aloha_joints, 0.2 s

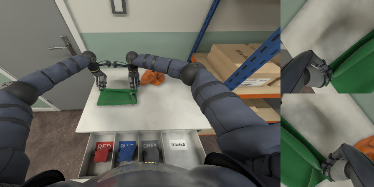R joints 82 7 -92 61 -98 82 -128, 571 9 850, -55 -3 -83, 83 4 -56, 0, tips 16 38 125, 22 52 126, 6 51 126, -12 47 121, -28 49 109. L joints 80 34 -86 68 82 -82 25, 593 220 850, -55 9 -83, -82 15 56, 0, tips 13 -39 125, 21 -52 126, 5 -52 126, -13 -47 121, -27 -49 110. Torso joints 650. Base. Head -5 52. Camera 125 -6 1354, 61 -5 -79, -9 -100 0
[1.393, 0.585, -1.506, 1.191, 1.427, -1.432, 0.434, 0.00, 0.013, -0.039, 0.125, 0.021, -0.052, 0.126, 0.005, -0.052, 0.126, -0.013, -0.047, 0.121, -0.027, -0.049, 0.110, 1.435, 0.117, -1.599, 1.062, -1.715, 1.435, -2.231, 0.00, 0.016, 0.038, 0.125, 0.022, 0.052, 0.126, 0.006, 0.051, 0.126, -0.012, 0.047, 0.121, -0.028, 0.049, 0.109, 0.650, 0.000, 0.000, 0.000, -0.088, 0.907]

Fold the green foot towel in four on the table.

[1.390, 0.583, -1.507, 1.186, 1.426, -1.431, 0.432, 0.00, 0.020, -0.079, 0.104, 0.019, -0.031, 0.116, 0.005, -0.040, 0.119, -0.013, -0.047, 0.122, -0.027, -0.049, 0.110, 1.432, 0.114, -1.599, 1.051, -1.714, 1.433, -2.239, 0.00, 0.020, 0.077, 0.105, 0.019, 0.032, 0.116, 0.005, 0.038, 0.120, -0.012, 0.047, 0.121, -0.028, 0.050, 0.109, 0.650, 0.000, 0.000, 0.000, -0.086, 0.907]
